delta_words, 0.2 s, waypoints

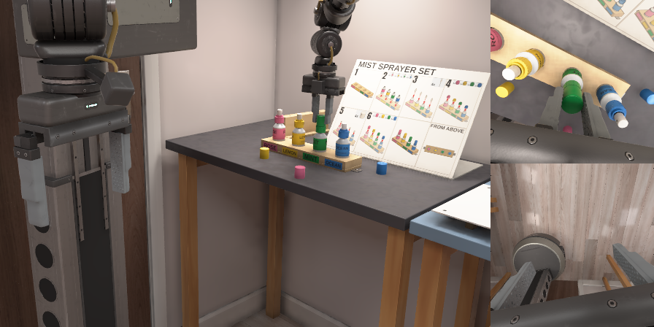R -180 217 572, 0 100 0, -52 0 -86, 110. L 220 325 1499, 0 100 0, 84 0 -55, 26. Base. Camera 447, 0 29 96, 100 -1 0

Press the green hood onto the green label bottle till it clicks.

R right 0 L down 1 tipaway 0 close 25 B500500500
